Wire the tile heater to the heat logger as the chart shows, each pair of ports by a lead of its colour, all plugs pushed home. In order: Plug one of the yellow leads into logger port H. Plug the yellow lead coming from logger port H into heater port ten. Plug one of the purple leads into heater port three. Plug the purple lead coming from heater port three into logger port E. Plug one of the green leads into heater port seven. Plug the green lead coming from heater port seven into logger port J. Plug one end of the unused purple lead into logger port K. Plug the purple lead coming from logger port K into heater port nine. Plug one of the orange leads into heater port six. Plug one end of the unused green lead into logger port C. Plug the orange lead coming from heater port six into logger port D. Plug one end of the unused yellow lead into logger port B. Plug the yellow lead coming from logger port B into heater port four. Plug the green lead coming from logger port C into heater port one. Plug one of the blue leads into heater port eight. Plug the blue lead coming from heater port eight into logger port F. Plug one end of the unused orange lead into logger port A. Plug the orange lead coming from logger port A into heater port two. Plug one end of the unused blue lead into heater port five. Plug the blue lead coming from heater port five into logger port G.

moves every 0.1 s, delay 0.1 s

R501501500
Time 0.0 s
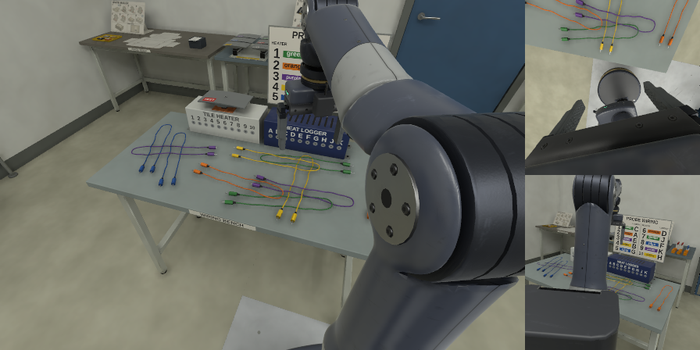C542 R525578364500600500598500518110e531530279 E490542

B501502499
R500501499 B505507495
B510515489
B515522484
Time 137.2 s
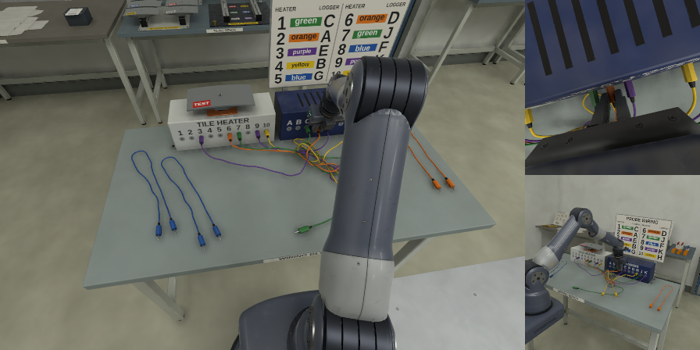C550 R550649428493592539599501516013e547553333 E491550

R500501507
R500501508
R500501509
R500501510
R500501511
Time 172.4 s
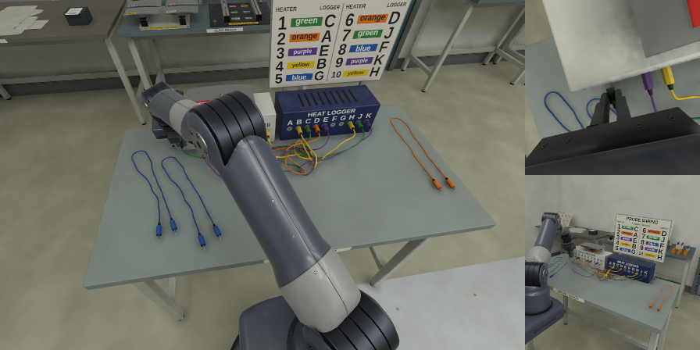C550 R435649408495594533599500516013e492564326 E491550

R500500507
R500501508
R501501509
R501501507
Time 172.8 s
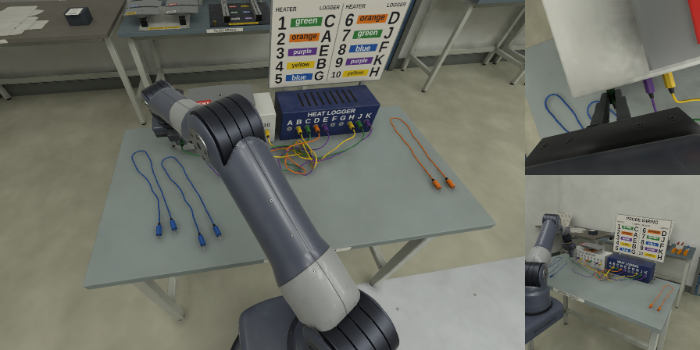C550 R435649410495594533599500516013e491566328 E491550

R501500506
R501500507
R501501508
R500501509
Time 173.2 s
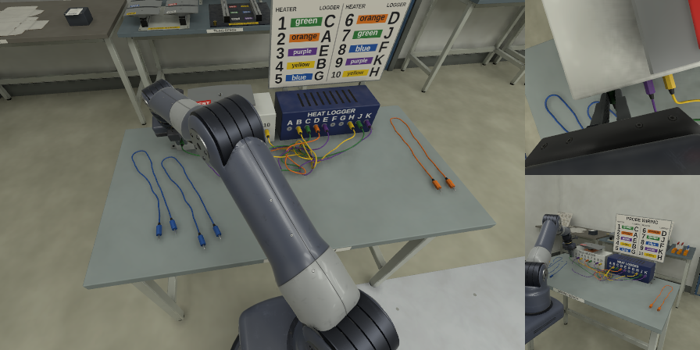C550 R435649410495594532599500516013e491566328 E491550

R500501510
R501501500501500500500
R502501501502500501500
R502501501
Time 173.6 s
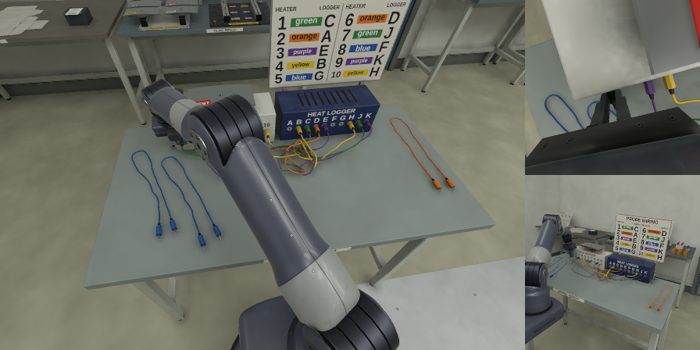C550 R435649410495594533599499516013e491566328 E491550

hold
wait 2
R502500499
hold
hold
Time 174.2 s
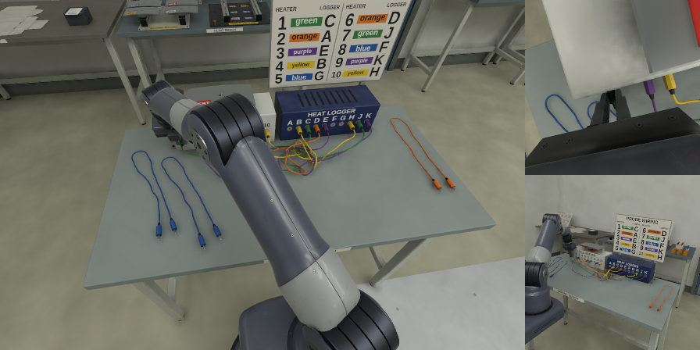C550 R435649410495594533599500516013e491565327 E491550

hold
R502500499500500500510
R502500499500500500508
hold
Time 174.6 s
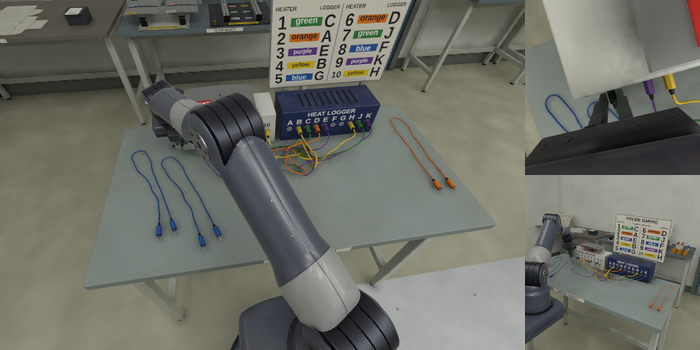C550 R435649410495594533599500516022e491565327 E491550

hold
hold
R501494498
R502487497501499500500
R503481490501491500500
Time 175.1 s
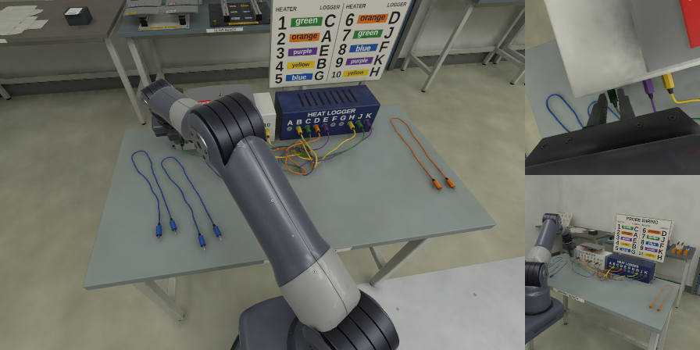C550 R435647409495594533599500516021e491565327 E491550

R503481481500481501504
R504487477500474501500
R506496477500470500500
R508500477500468500500
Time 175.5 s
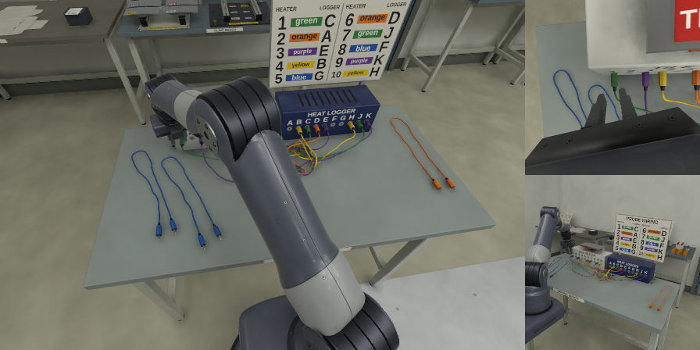C550 R436640402484594531589500545025e496555322 E491550

R509500476500467500500
R509500476499467500500
R510501477499467500500
R511501477500467500500
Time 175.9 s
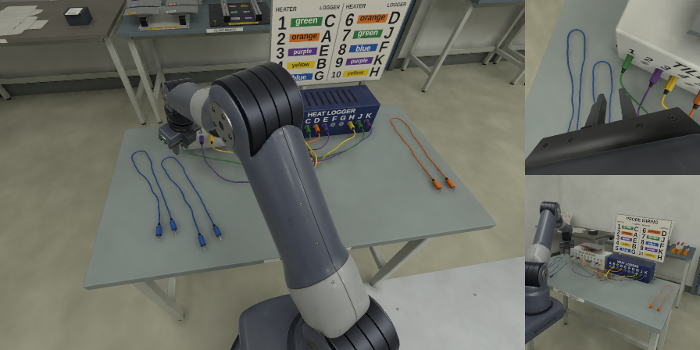C550 R439640392472594520557500582025e503549318 E491550

R512500477500467501500
R512500476500468500500
R512501476500468500500
R512501476499467500500
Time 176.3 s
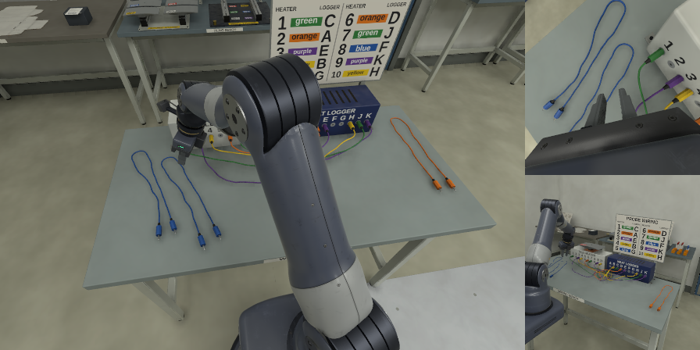C550 R443640383466594506518500598025e507545316 E491550

R512500477499467500500
R513501477500468500500
R514501477500468500500
R514501477500468500500
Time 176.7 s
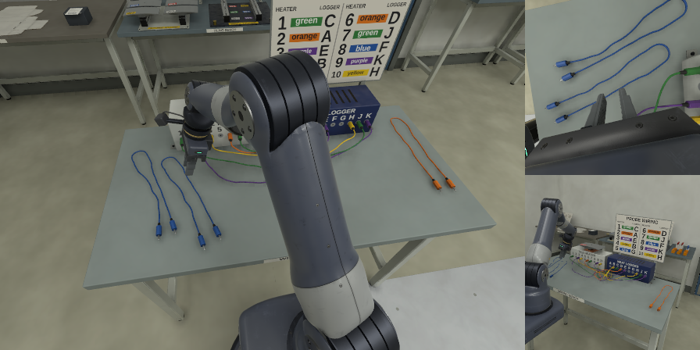C550 R449641372468594487462500593025e509544316 E491550

R514501477500468500500
R514501477499468500500
R514501477499468500500
R515502477500468501500
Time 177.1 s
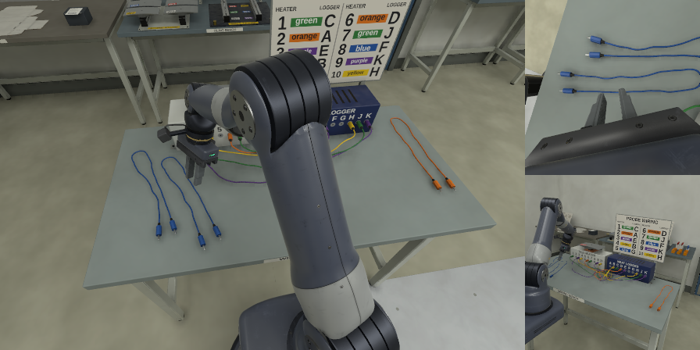C550 R454641362478594473423500564025e510543315 E491550

R516502477500468501500
R516504476500468500500
R517506476500468500500
R517508476500468500500
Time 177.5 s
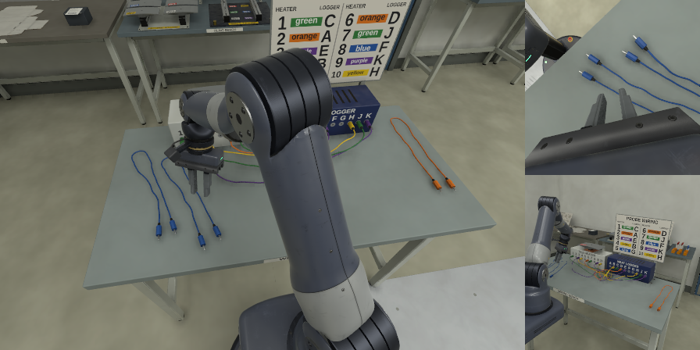C550 R461642351493594466402500519025e509542312 E491550

R518509475500468500500
R519512473500469499500
R518515474500472499500
R514513480499479500500
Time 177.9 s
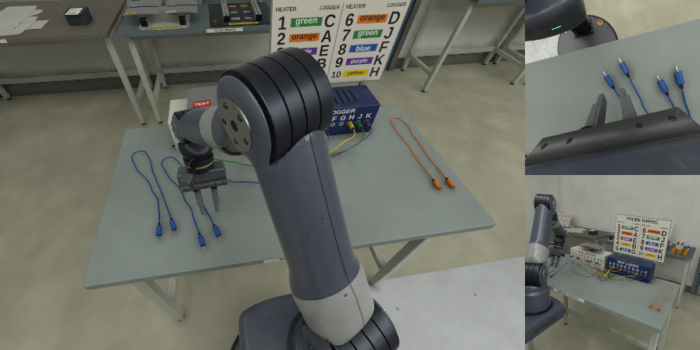C550 R468647340510594467404501472025e508540308 E491550

R511510486499486500500
R506506493500494500500
R503503497
hold
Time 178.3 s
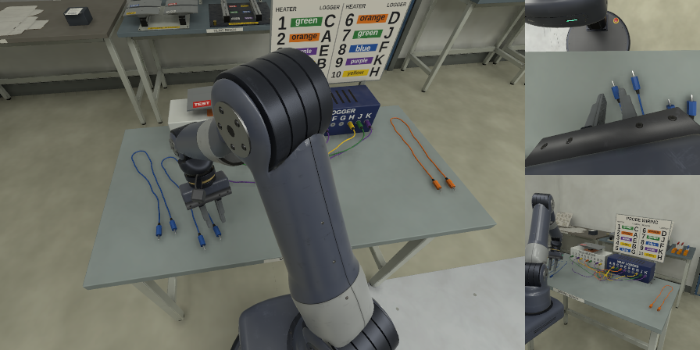C550 R472650335516593468411500455025e507539305 E491550

R501501500500500500500
hold
R500504500500501500500
R500510499500502501500
R499517499501503501500
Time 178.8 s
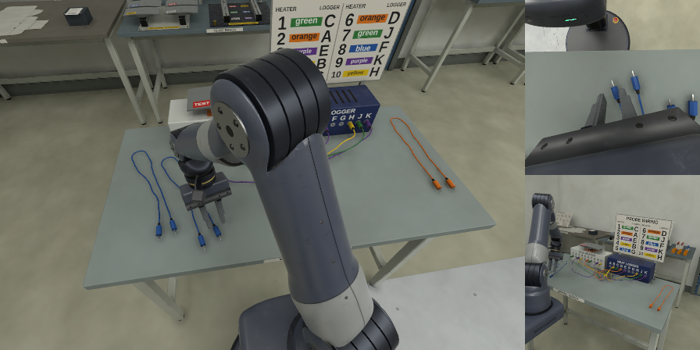C550 R471651335516594468410501456025e507539305 E491550

R499521499501504501500
R499520499
R500515500500501500500
R501508500
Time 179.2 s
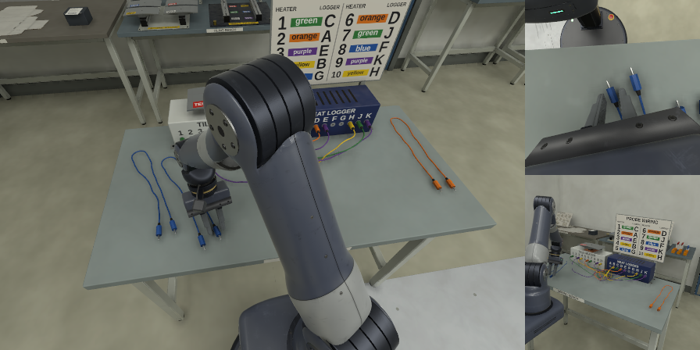C550 R471660335514594468408500460025e504542309 E491550

hold
hold
R501501500500500500475
hold
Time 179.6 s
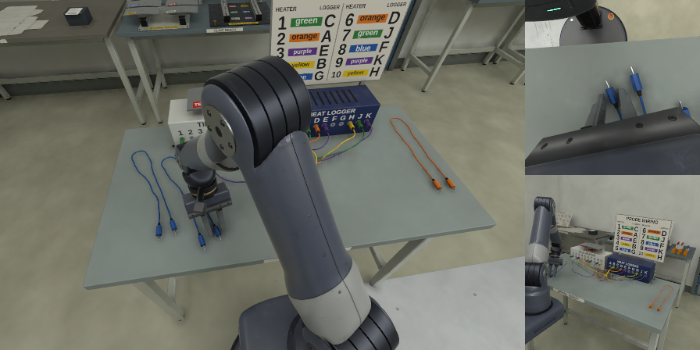C550 R471661335514594468408500460025e503543310 E491550

hold
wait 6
R501500499
hold
R501500499
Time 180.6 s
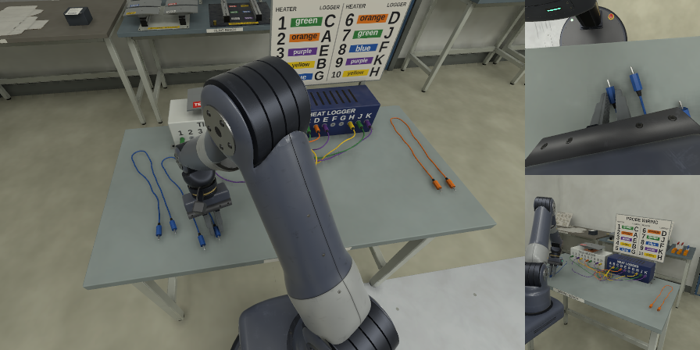C550 R470661335514594468408500460013e503543310 E491550

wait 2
R501492500500503501500
R501483500501508501500
R502474504500516500500
R503469509499524499500
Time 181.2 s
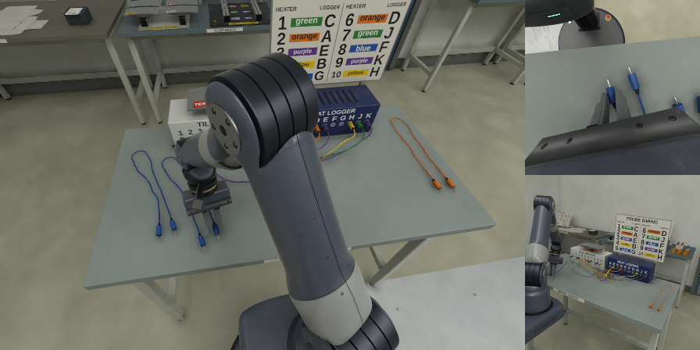C550 R470658335512594468407499463013e505541308 E491550

R503472515500529500500
R504481519500530500500
R505488522500531500500
R506493523500532500500
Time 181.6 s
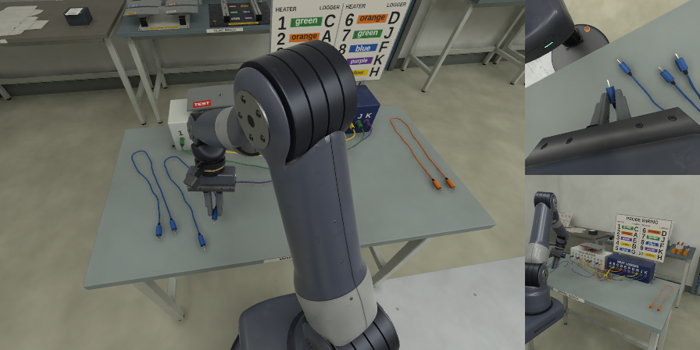C550 R471645341498594466400500506013e513537306 E491550

R506497524500532500500
R506498526500531500500
R506499527500531500500
R506499527500531500500
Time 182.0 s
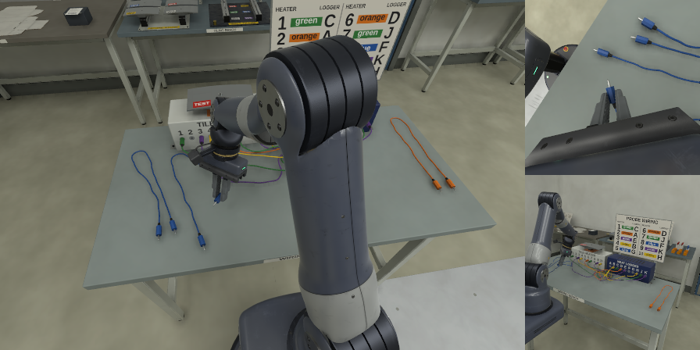C550 R473643352482594471415500553013e518537308 E491550

R507499526500532500500
R507499526501531500500
R507498526501531500500
R508498527500532500500
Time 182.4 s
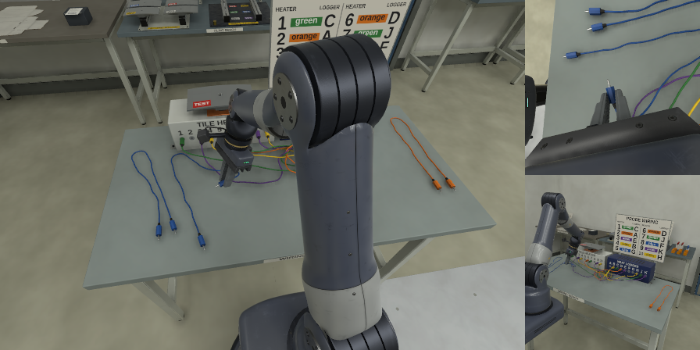C550 R476642364470594482449500586013e522537310 E491550

R508499527500531500500
R508499528500531500500
R509498528501532500500
R510499527501532500500
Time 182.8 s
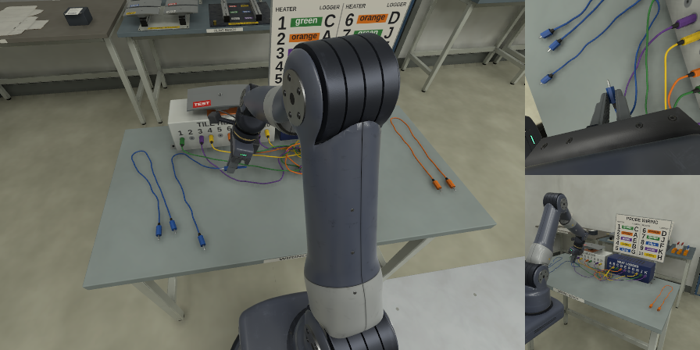C550 R478641375466594496490500599013e524537312 E491550

R510499527500532500500
R509499527500531500500
R510498527500531500500
R511498527500532500500
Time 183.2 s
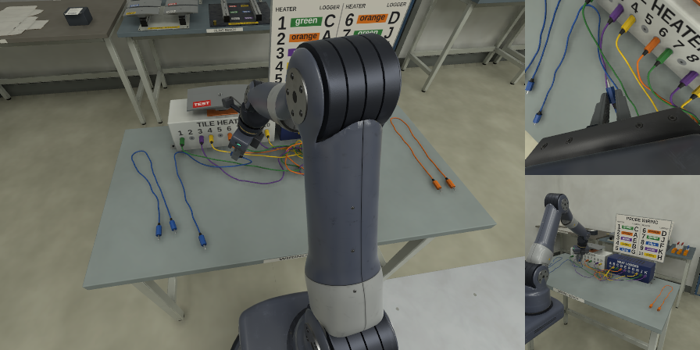C550 R482640389469594515543500590013e525538313 E491550

R511499527501532500500
R511499526501532499500
R511499526500532499500
R511502526500531500500
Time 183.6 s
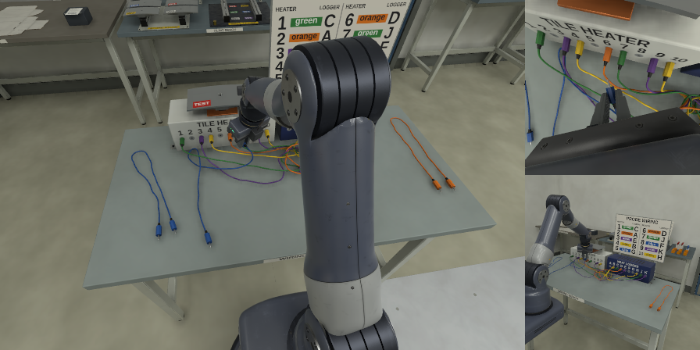C550 R486640399478594527577500564013e523540316 E491550

R510512525501529500500
R508521522501524500500
R505522515500514500500
R503518506
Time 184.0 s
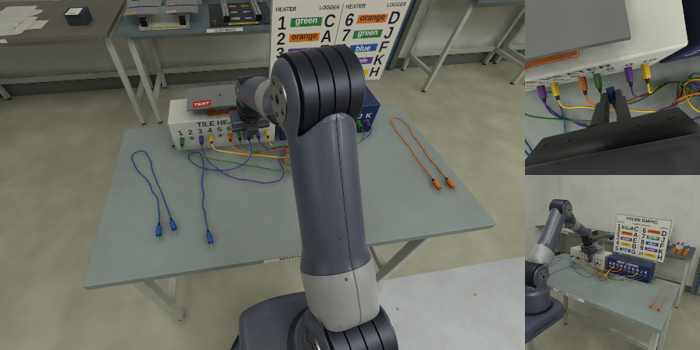C550 R490643411492594534597499524013e520545323 E491550

R502510501
hold
hold
hold
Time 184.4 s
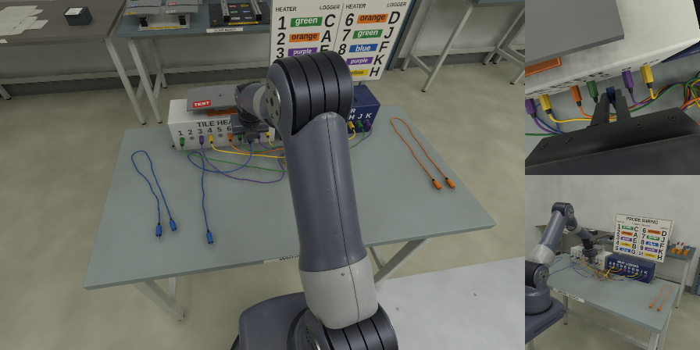C550 R491649414495594534599499517013e519548326 E491550

hold
R501500501500501500500
R501501503500502501500
R501501504
R501500504
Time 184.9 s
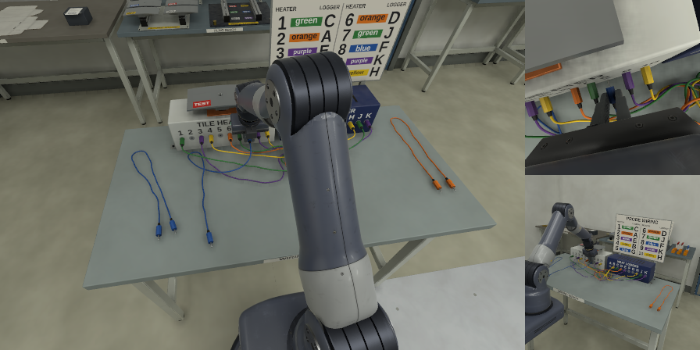C550 R491649415495594534599500515013e519549326 E491550

R501500504
R500500505501500500500
R500500506
R500500506
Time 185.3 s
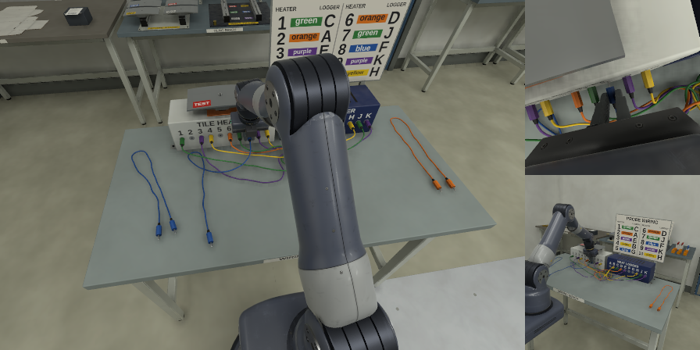C550 R490649417495594534599500515013e519550328 E491550

R500500506
R500500507
R500500508
R500500508
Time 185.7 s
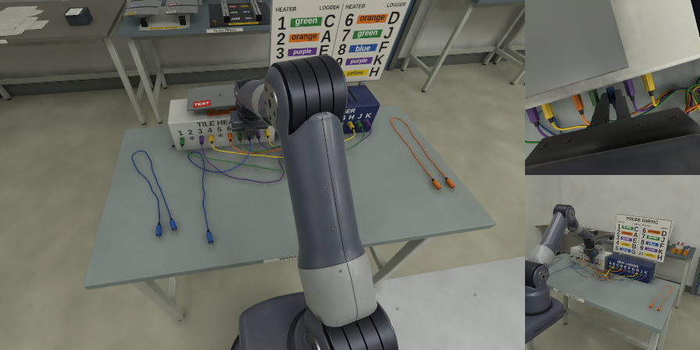C550 R490649418495594533599500515013e519551329 E491550

R500500508
R500500506
R500500507
R500500508
R499500509
